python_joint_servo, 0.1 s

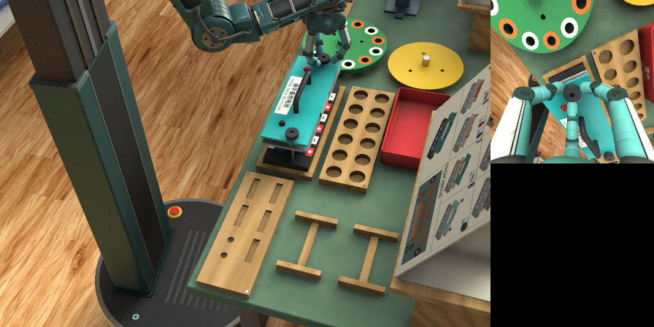R joints -23 14 92 41 -105 97, 395 212 122, 1 0 -100, 46 -89 0, 31, tips 0 -25 152, 20 12 152, -20 12 152. Torso joints 803. Base. Camera 563 -1014 1114, -21 64 -74, 97 22 -8
arm.servo_j([-0.409, 0.242, 1.608, 0.721, -1.828, 1.695])
arm.gripper.move(0.031)
arm.move_thumb(0.000, -0.025, 0.152)
arm.move_index(0.020, 0.012, 0.152)
arm.move_middle(-0.020, 0.012, 0.152)
torso.move(0.803)
base.move(0.000, 0.000, 0.000)

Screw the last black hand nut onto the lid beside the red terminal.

arm.servo_j([-0.412, 0.271, 1.568, 0.725, -1.890, 1.615])
arm.gripper.move(0.023)
arm.move_thumb(0.000, -0.021, 0.152)
arm.move_index(0.016, 0.009, 0.152)
arm.move_middle(-0.017, 0.010, 0.152)
